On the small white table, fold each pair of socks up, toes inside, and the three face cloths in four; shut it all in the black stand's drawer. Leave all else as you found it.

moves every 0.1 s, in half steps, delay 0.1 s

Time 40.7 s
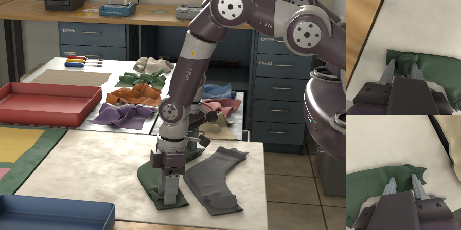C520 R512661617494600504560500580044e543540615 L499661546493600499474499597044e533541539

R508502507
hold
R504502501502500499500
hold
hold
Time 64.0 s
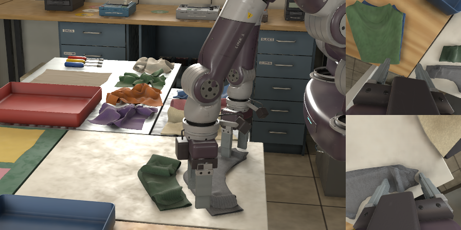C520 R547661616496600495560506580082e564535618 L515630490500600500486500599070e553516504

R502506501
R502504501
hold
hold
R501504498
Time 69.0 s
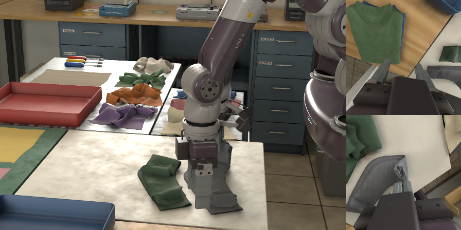C520 R531646588507596525544474586006e559530590 L515630490500600500486500599070e553516504

R486512471511490499500
R488514476506492500500
R493516481504492499500
R494516484504494499500
R496518486506494502500
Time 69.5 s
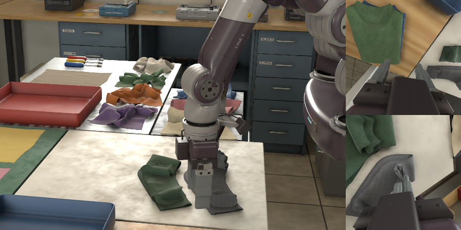C520 R528650581506594533537467587006e557537582 L515630490500600500486500599070e553516504

R496520486504494501500
R495520488504494501500
R498522493
R499522496
R501516498500498500500
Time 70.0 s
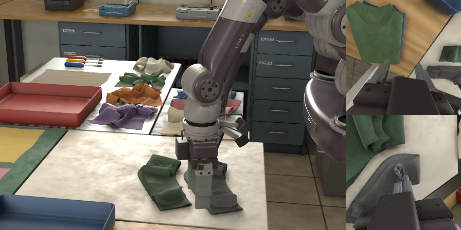C520 R526656578504593536534464587006e556544577 L515630490500600500486500599070e553516504

hold
R501498502500498500500
hold
R503498503
R504500501500500500512
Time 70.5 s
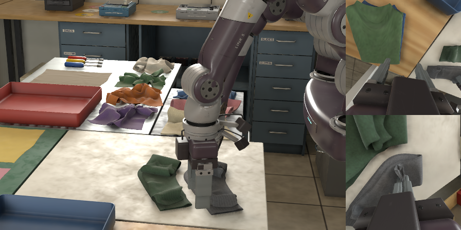C520 R526657578504593536533465587006e555545577 L515630490500600500486500599070e553516504

R501498496
R497498489500500500521
R496498486
R496498484
R496496484
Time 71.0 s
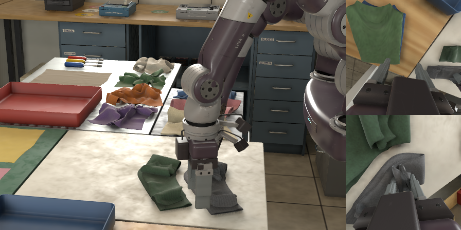C520 R525657575504593536533465587036e555546576 L515630490500600500486500599070e553516504

R497494482498500501504
R497488482493498502500
R498482485491498503505
R502474492491500503500
R505468497489500503505
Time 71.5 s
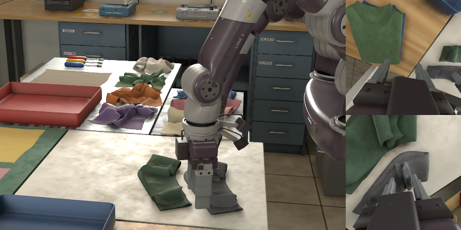C520 R524654571502595532533469589045e557545575 L515630490500600500486500599070e553516504

R508458502486498504500
R511450505486498504500
R511460505491500503500
hold
R502496501
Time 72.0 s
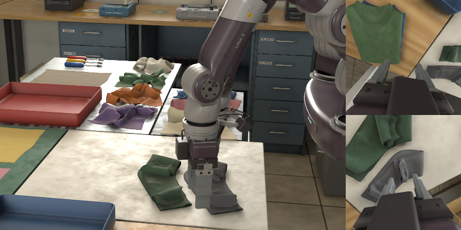C520 R526644571498597523533479592050e561533580 L515630490500600500486500599070e553516504

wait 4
R501498502
hold
hold
R501498502
hold
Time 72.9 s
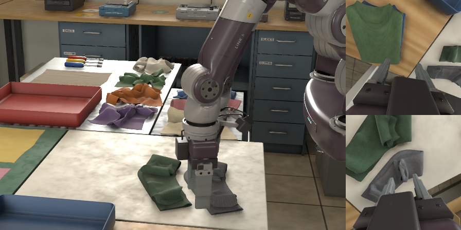C520 R525644571499597523533479592050e561533580 L515630490500600500486500599070e553516504

R505492510498500501500
R514480529495500503500
R523468550493500502503
R526462560493500502500
R527462558493500502500e519450543 Le498504499
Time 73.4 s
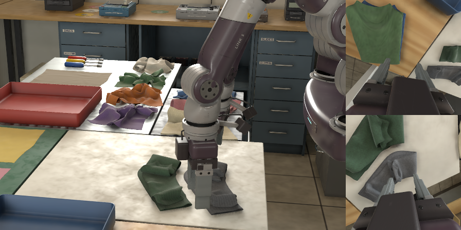C520 R528640578497598519534483593053e563528585 L515630490501600500486500599070e553516504

R527466558493500502500
R526466560495502503505
R528466562495502503500
R528468562 L501498504500500500497
R528470562498500501500 L499500510500500500497
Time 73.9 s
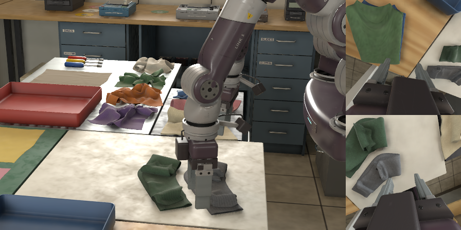C520 R535631593494599513534490593058e570515597 L515630490501600500486500599070e553516504

R528472562497500503500 L496502520499498502500
R529474565 L492506533501496502500
R528474567498502501500 L491510545502496501500
R528474567498502501500 L488512555502496501500
R528474567 L484514562502496501496
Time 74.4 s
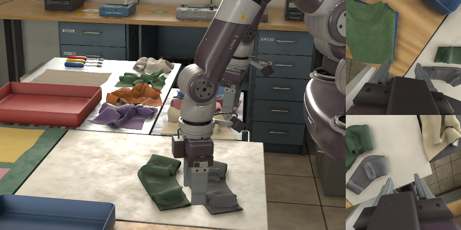C520 R542624610492599510535494593058e579508609 L513632498500600501483499599067e551517507

R530474567499500502500 L483516566502496501500
R530474567 L485518566502494501500
R530476567499500502500 L485518564504494501500
R530476569499502502500 L486520563504496501497
R530476569499502502500 L487520557504496501500
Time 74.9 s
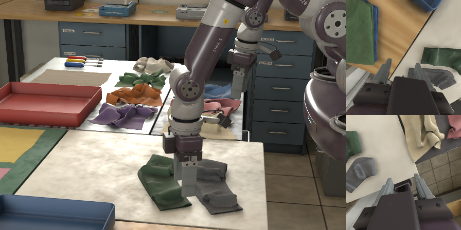C520 R549618627489599508535496594058e590502618 L508637515500600502479498598060e546520516

R530476569 L490518549
R530478569499500502500e538494513 L492518541502498501500
R529478571e534496512 L493518538502498501500
R531478572499502502500e528496512 L494518534
R530478574e519496514 L492518533501498502500
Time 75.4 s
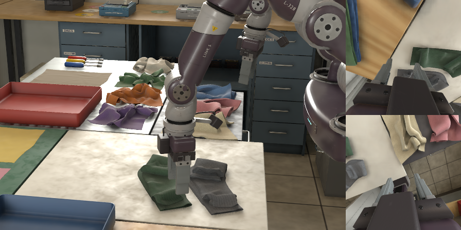C520 R557613645487599506535499594058e600500623 L505642526500600503476497597060e542525523

R530482574500502500500e514498515 L492520533503498503500
R532484574502500501500e509498517 L495520532504498501500
R532484574501500502500 L496520528502498501500
R532482574 L496520526
R532484576502502501500 L496522526502498501500
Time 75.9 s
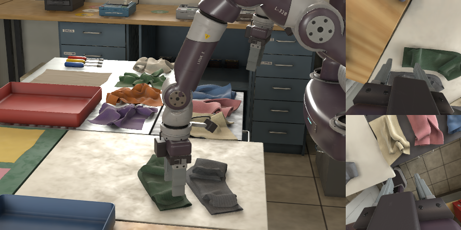C520 R565608664485599505536501593058e604499627 L504648535499600505475495597060e538529528

R531486578502502501500 L495522524
R533488579501502502500 L498524522
R528488567 L499520518
R518492539 L499510510501500502500
hold
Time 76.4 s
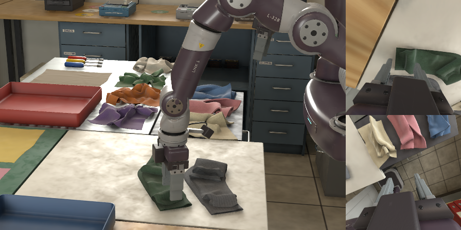C520 R573605683483598505537501593058e605500634 L502654541499600505474495596060e535535532

hold
L503498497
hold
hold
R501500498 L501496496
R499500496
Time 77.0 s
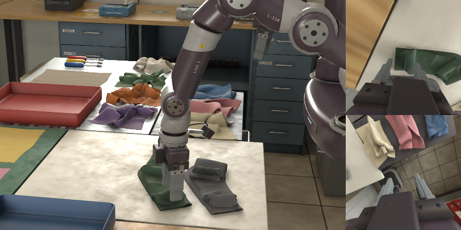C520 R573605683484598506537500593058e605500635 L502654541498600506474494596060e535535532

hold
hold
hold
Re495490509 L502510501
L499520502
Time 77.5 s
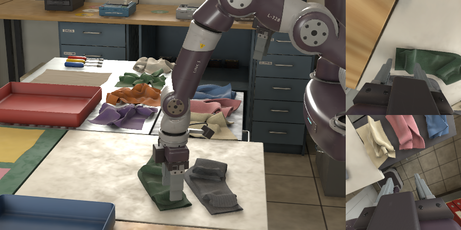C520 R573605683484598506537500593058e604500635 L502654540498600506474494596060e535535532

L498522501
L498520501500500500503
R502496499 L499516502
L502514501
L500512500
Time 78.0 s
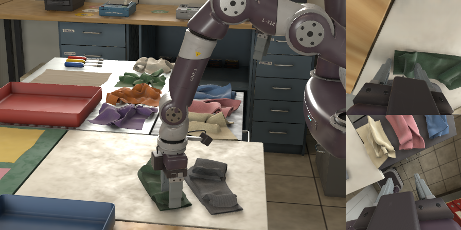C520 R572605683484598506537500593058e604499636 L502659541499600506474494596063e532539533

L500510500
L502510499
L502506499
hold
hold
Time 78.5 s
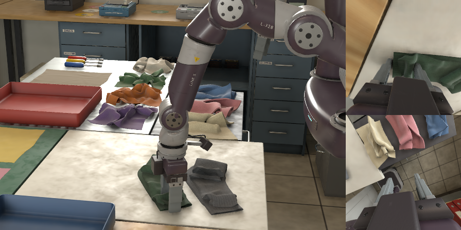C520 R573605683484598506537500593058e604499636 L502662541499600506474494596063e531541533

L501504502
L500504506500500500491
L499504510
L499502510502500501491
L499502510
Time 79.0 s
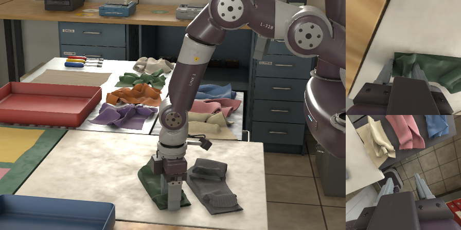C520 R573605683484598506537500593058e604499636 L501662542499600506474494596054e531542534

L500502508500500500490
L500502508500500500490
L500502508500500500493
L500502508
L500502508498500499490
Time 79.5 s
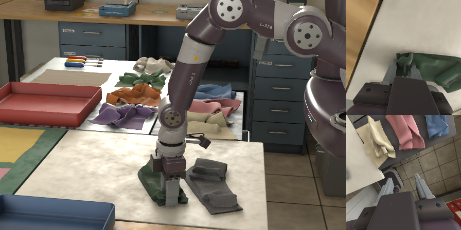C520 R573605683484598506537500593058e604499636 L501662545498600506474493596033e531542536

L500502508498500499492
L500502508500500500490
L500502508
L500502506500500500497
hold
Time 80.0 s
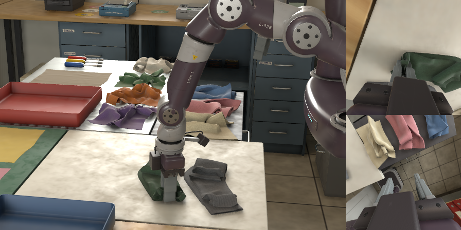C520 R573605683484598506537500593058e604499636 L500662547498600506474494596014e532542537

hold
hold
hold
L501498498
hold
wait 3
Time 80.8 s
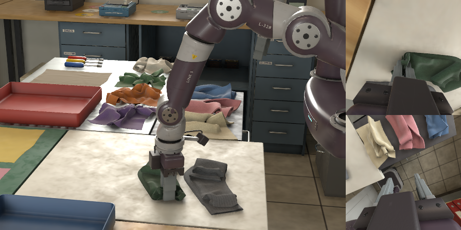C520 R572605683484598506537500593058e604499636 L500662547498600506474494596012e532542538

L502500501500500500494
L502500501500500500494
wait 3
L500500500
L499500502
L501494504
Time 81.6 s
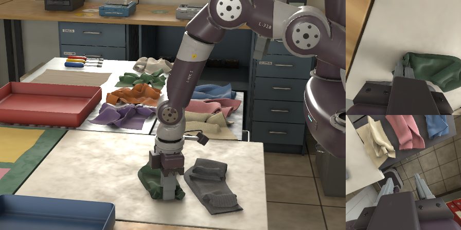C520 R573605683484598506537500593058e604499636 L500661548498600506474494596007e532542538

L501486504498502499500
L500474506496502499500
L499464510494502498500
L499460512494504498500
L498458514494506500500
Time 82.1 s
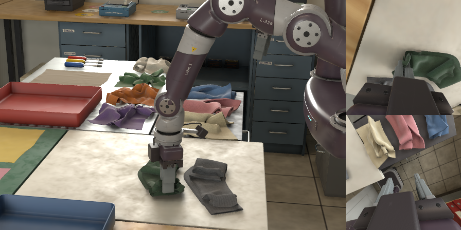C520 R572605683484598506537500593058e604499636 L499657550499600503475497597007e534539540

L497462518492506500500
L498466522492506500500
L498470529489508501500
L496470534489510503500
L497470539487510502500
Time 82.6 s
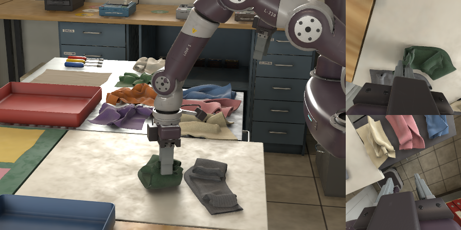C520 R572605683484598506537500593058e604499636 L498647555499600496481504598007e538534545

L496470543487510502500
L498480529491508503500
L501492511
hold
hold
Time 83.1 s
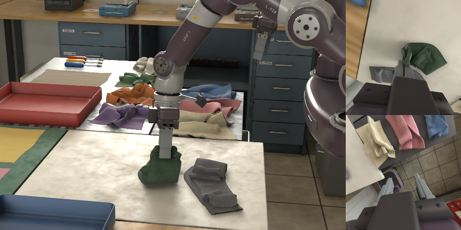C520 R573605683484598506537500593058e604499636 L497642564496599487487512598007e541532552

L501498498
hold
L500498506498502499500
L500500523496504501500
L497500539494508505500
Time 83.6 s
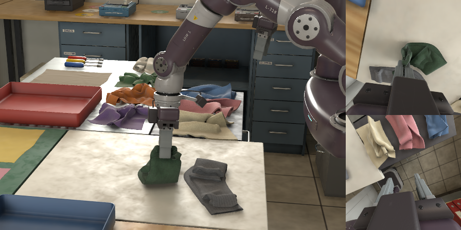C520 R573605683484598506537500593058e604499636 L497642564496599487488513598007e541533552

L498500543494510507500
L498502541494510505500
L499504537493510504500
L498504535494510505500
L498508535494508505500
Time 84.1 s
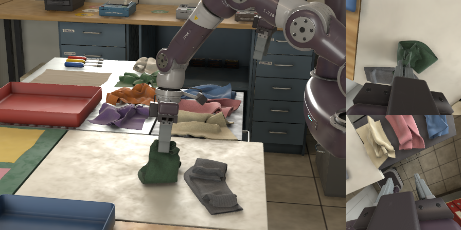C520 R573605683484598506537500593058e604499636 L496643575491598481495518598007e543537560

L499512531494508505500
L501518532494508505500
L500520527494508505500
L501520523497508503500
L501520519499508502500
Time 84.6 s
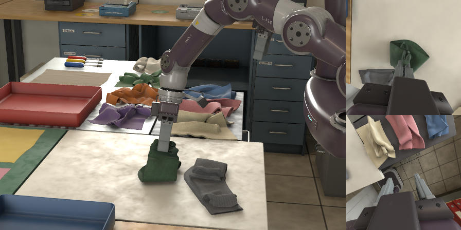C520 R573605683484598506537500593058e604499636 L495647584486596477501523597007e544543567

L502520513499506502500
L502520509499506502500
L502518509501506502500
L502520507501506502500
L503520503
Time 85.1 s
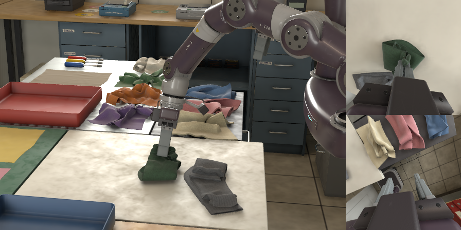C520 R573605683484598506537500593058e604499636 L495652588483596477506524597007e544548570

L504516501499504502500
L502508499
hold
L501498498502500501500
hold
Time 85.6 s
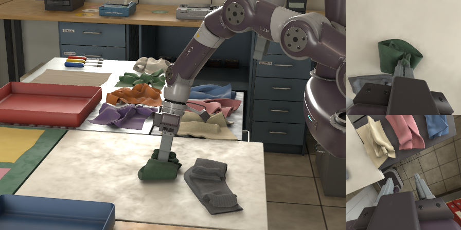C520 R573605683484598506537500593058e604499636 L496656588482596477508524597007e544551571

hold
L496498499
L490498499
L489498501
L493498502500500500511
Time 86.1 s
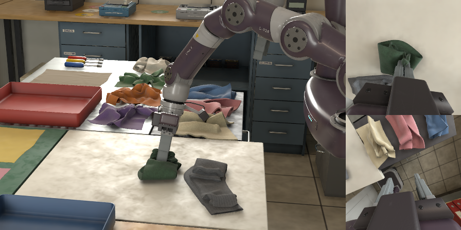C520 R573605683484598506537500593058e604499636 L495656589482596478508524597007e543551571

L498498506
L501496511500500500518
L504496516
L505496518
L505494518502500501500
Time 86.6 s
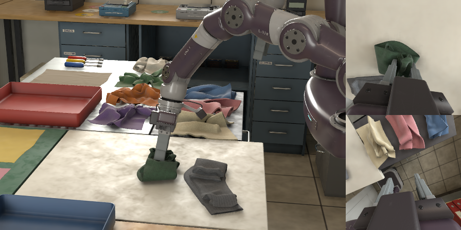C520 R573605683484598506537500593058e604499636 L494656591482596478508524597036e543553572

L505490520504502501504
L503484518504502499500
L504480514506500500505
L504472507506498500500
L506464502507498498505
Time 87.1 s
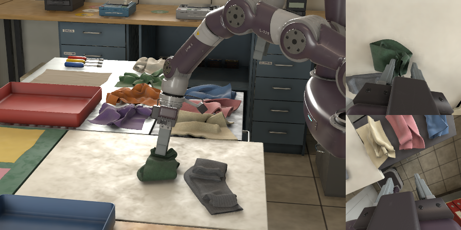C520 R573605683484598506537500593058e604499636 L494653596482596481509521597045e545552573

L506452495507498496500
L507448492507496496500
L506466493
hold
L502498499
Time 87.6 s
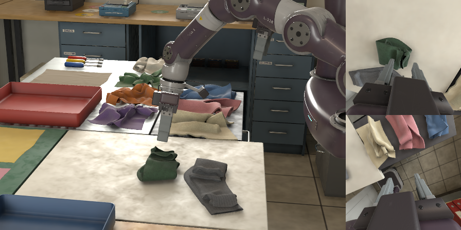C520 R573605683484598506537500593058e604499636 L496643596484598486507515599050e546543570

hold
hold
L516488473502496499503
L530480448505492497504
L537478438506492495500
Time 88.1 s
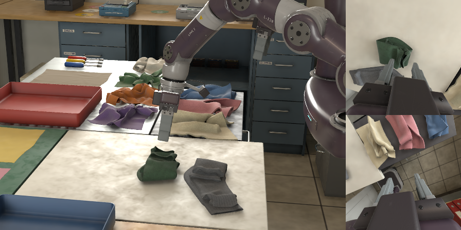C520 R572605683484598506537500593058e604499636 L497642594485598486506515599051e547541569

L539482439506492495500
L536486440506490495500
L538490442504490495504
L538494440504490495500
L538496440506490495500
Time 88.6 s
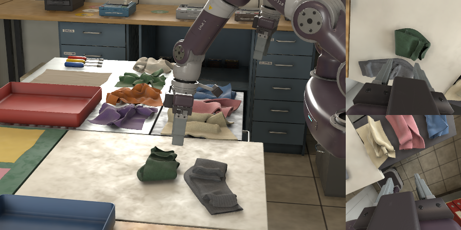C520 R573605683484598506537500593058e604499636 L506638579489599490498510600058e549528559

L538496440506490495500
L536498440506492495503
L538502440506492495500
L538506442506490495500
L538512442505490497500
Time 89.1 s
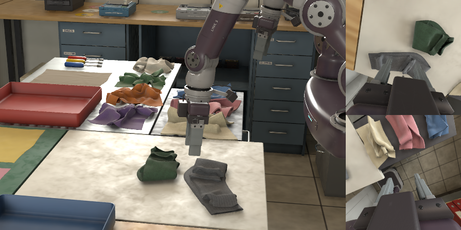C520 R573605683484598506537500593058e604499636 L516638564493600495490504599061e551521550

L536518442507490498503
L538526442507492498500
L538532442506492495500
L537536444506490495500
L537540446507490498500
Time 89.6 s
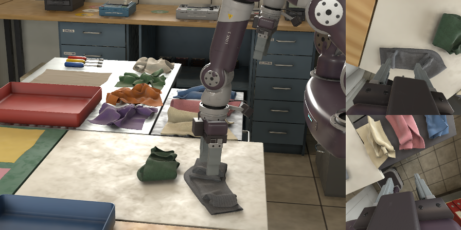C520 R573605683484598506537500593058e604499636 L525644550496600501482499598064e549520542

L534542448507492498500
L534542448507492498503
L527530464504494499500
L517512484
L507502498
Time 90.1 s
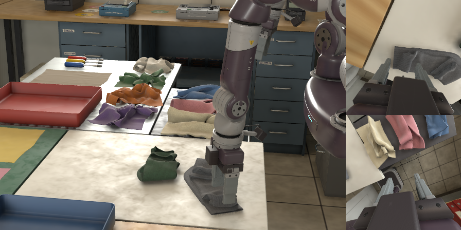C520 R573605683484598506537500593058e604499636 L533654537498600507474493596067e551529531

hold
hold
hold
L504510499
L506520502
